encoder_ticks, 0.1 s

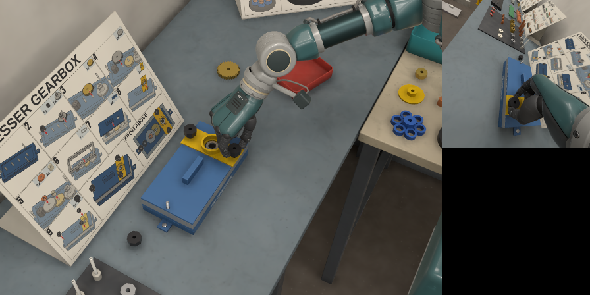R joints 97 61 -113 103 112 -41 -39, 513 -168 78, 0 0 -100, 39 92 0, 12, tips 16 29 124, 15 66 125, 7 45 63, -10 43 56, -22 41 51. Torso joints 706. Base. Camera 171 486 1043, 30 -53 -79, -87 -50 0
3153,2741,758,3219,3327,1585,1604,12,16,29,124,15,66,125,7,45,63,-10,43,56,-22,41,51,706,0,0,2048

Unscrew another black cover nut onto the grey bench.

3093,2692,837,3113,3469,1419,1286,0,16,42,120,17,54,122,7,45,62,-10,43,56,-21,41,51,706,0,0,2048
